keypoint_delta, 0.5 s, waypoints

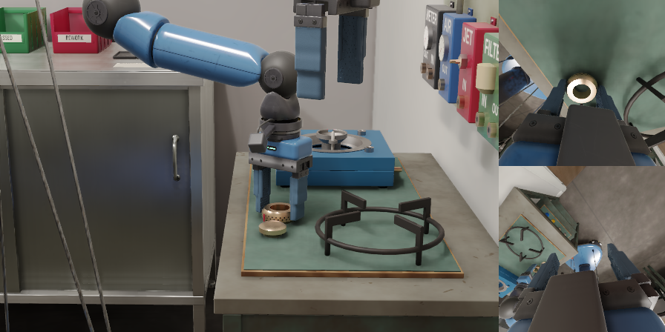R 88 154 875, 0 100 0, -49 0 -87, 94. L 50 443 1297, 0 100 0, 80 0 -60, 59. Base. Camera 475, 0 28 96, 100 0 0

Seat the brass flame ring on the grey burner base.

R500500500 L501486501491501506508501495 B500500500
